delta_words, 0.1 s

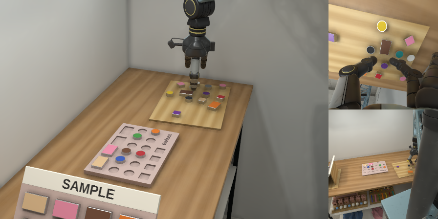R 128 622 1454, 0 100 0, 10 0 100, 33, tips 0 -29 176, 30 124 157, 0 27 178, -30 125 157. Camera 694, 1 46 89, 100 -3 0

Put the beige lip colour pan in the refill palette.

R right 13 away 5 tipaway 0 open 1t500500500i500500500m500500500r500500500
